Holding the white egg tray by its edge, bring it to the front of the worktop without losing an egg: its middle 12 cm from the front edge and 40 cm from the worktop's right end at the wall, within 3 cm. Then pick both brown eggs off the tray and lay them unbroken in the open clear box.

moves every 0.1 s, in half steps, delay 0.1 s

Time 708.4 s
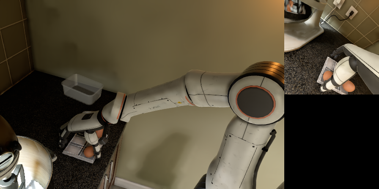C536 R467677386498600501403498525119t522497677i533637678m509638678r486557594l470556585e565549331

R511498498500494500500t500510500i500489500m500488500
R511500498500494500500t500512500i500488500m500488500
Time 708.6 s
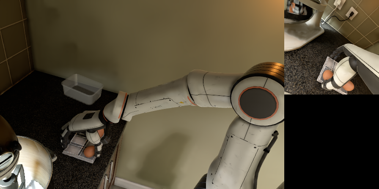C536 R468676385498600501403498522106t522503677i533630678m509630678r486557594l470556585e566549331

R513500499498494498500t500511500i500489500m500488500
R513498499498494498500t500510500i500489500m500488500
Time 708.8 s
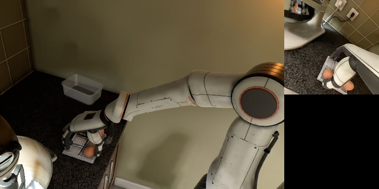C536 R469676385499600500402499520090t522511677i533622678m509622678r486557594l470556585e566549331

R512498501500494500500t500510500i500488500m500488500
R513500499500494500500t500509500i500495500m500495500
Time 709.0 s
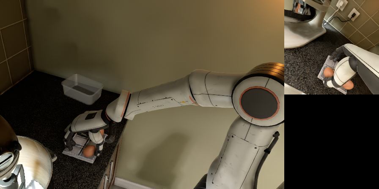C536 R470676385499600500402499518077t522516677i533615678m509615678r486557594l470556585e566549331

R513500499t500502500i500495500m500495500
R513500499500496498500t500502500
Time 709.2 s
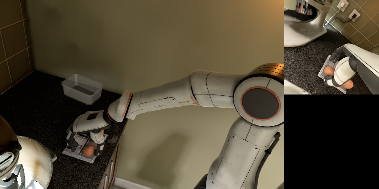C536 R471676385499600500401499516070t522521677i533612678m509612678r486557594l470556585e567549330

R513500499500494498500t500499500i500499500m500499500
R510500500498494500500t500505500i500498500m500498500r500500498l500500498
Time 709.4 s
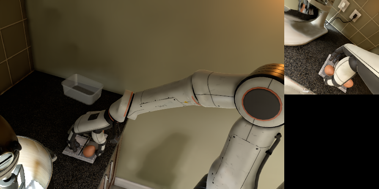C536 R473676385500600501401500514069t522520677i533611678m509610678r486557594l470556585e567549330

R510500500498494500500t500502500i500499500m499500500r500500501l500499500
R510500500500494498500t500503500i500498500m500498500r499500500l501500500
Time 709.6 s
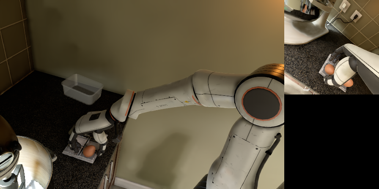C536 R474676385500600500401500512065t522523677i533610678m509610678r486557593l470555584e567549330

R509500498t499500500i501500500m500501500r500500501l500500501
R506504499500498500500
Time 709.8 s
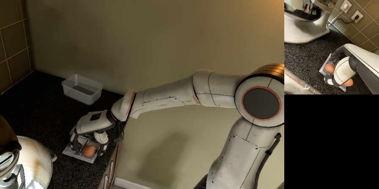C536 R475677385500600500401500510065t522523677i534609678m509609678r486557593l470555585e568549330

R504506499i500501500m500501500
hold
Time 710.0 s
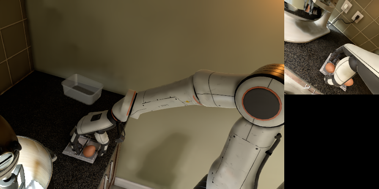C536 R475677385500600500400500510066t521523677i534610678m509610678r486557594l469555585e567549330

R502500500
R502500500t500504500i500496500m500497500
Rt500509500i500490500m500491500
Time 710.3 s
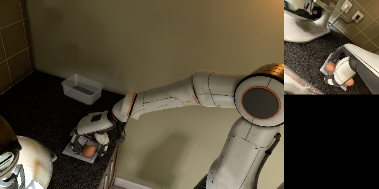C536 R475677385500600500400500510066t521523677i534610678m509610678r486557594l469555585e567549330

Rt500513500i500487500m500488500
Rt500512500i500487500m500488500
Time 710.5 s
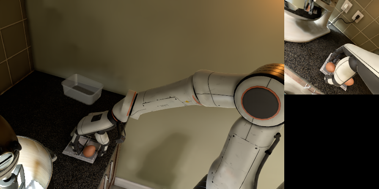C536 R475678385500600500400500510054t521529677i534603678m509604678r486557594l469555585e567549330

Rt500511500i500494500m500489500
Rt500499500m500495500
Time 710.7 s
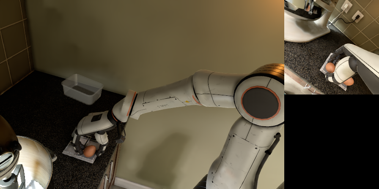C536 R475678385500600500400500510040t521536677i534596679m509597678r486557594l469555585e567549330

Rt500502499i500497499m500500499
Rt501506498i499495499m500499499r500500498l501500498
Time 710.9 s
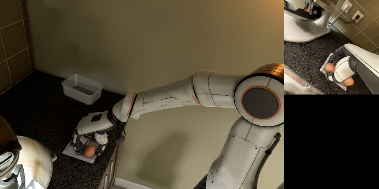C536 R475677385500600500400500510040t521535677i534596679m509595679r486557594l469555585e567549330

Rt501510498r500500496l501501496
Ri499495499m500497499r500500496
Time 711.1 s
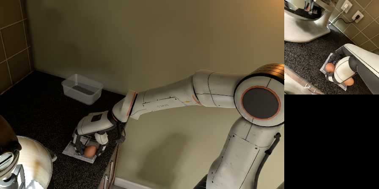C536 R475678385500600500400500510038t521536677i534595678m509596678r486557593l470555584e567549330

Rm500496499r500500496l501501496
Ri499494499r500500496l501501496
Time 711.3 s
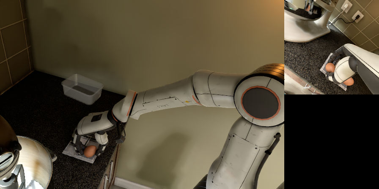C536 R475678385500600500400500510038t521537677i534596678m509596678r486557590l470556581e567549330

Rr500500496
R500496500r500501496l500501497
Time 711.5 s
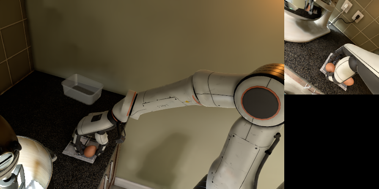C536 R475678385500600500400500510038t521537677i534595679m509596678r486557587l470557578e567549330

R500484500t501508498r500501496l500501497
R499468504r499501496l500501497
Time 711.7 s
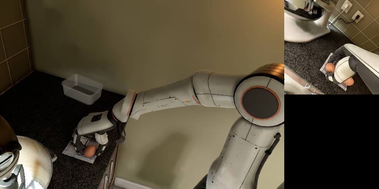C536 R475677385500600500400500510037t521537677i534595679m509596678r486557585l470557577e568549330

R498452520t501509498r499501496l500501497
R492444539i499494498m500496498r499501497
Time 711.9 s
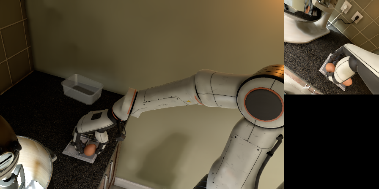C536 R475673385500600500400500510037t521537676i534595679m509596678r486558582l470558575e569549328

R484454566502500498500t501510498i499493498r500502498l500501498
R480464586505498497500r500502499
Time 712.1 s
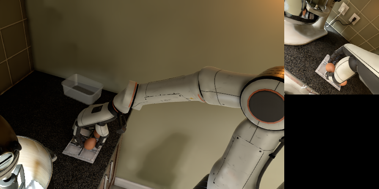C536 R474667391500600501400500510037t521537676i534595678m509595678r486558580l469559573e568549330

R478470593r500502499
R477468595504500499500r499502499
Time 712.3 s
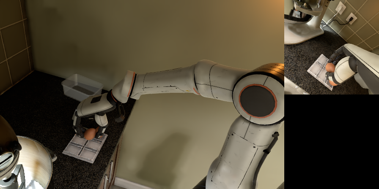C536 R471663401501600502400501509037t521537676i534595678m509595677r486560580l469559572e564550336

R478470593504500499500
R478470591506500499500
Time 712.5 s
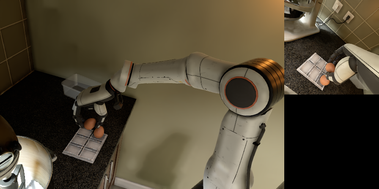C536 R468660412502600503400501509037t521537676i534595678m509595677r486561579l469559572e560551342

R478474591506500499500
R478478593506500499500
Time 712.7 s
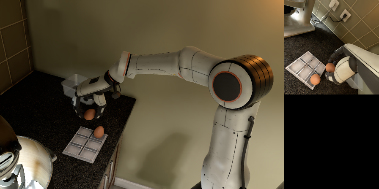C536 R466657422502600505400502509037t521537676i534595678m509595677r485561579l469559572e556553348

R477486595
R477490595506500499500
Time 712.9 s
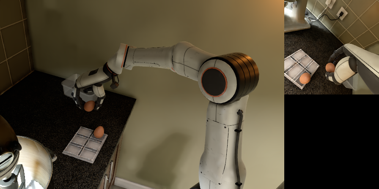C536 R463655433503600506400503508037t521537676i534595678m509595677r485561579l469559572e552557355

R478496593506498499500
R477498595506498501500
